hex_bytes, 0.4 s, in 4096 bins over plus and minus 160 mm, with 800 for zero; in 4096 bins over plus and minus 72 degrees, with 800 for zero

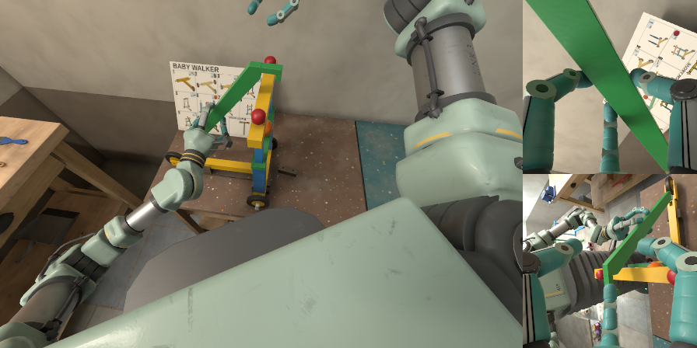R -9 169 515, -65 60 -46, 53 80 29, 69, tips 0 -42 146, 37 21 147, -37 22 146. L -146 411 452, 18 -4 98, 77 63 -11, 43, tips 0 33 147, 24 -14 146, -24 -13 146. Base. Camera 741, 0 86 51, 100 0 0

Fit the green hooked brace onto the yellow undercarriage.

7FE8037FD80080080083E8008008008008008008008008007858507F87FF7DF7EDCDF800800800800800800800800800800800800
